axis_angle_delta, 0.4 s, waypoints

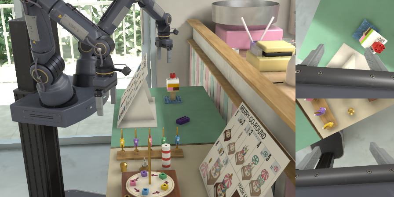R 353 -286 243, 0 0 -100, 0 -100 0, 110. L 335 546 215, 0 0 -100, 75 -66 1, 90. Base. Camera 910 -1476 747, -30 89 -34, 95 31 -2

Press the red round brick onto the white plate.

done
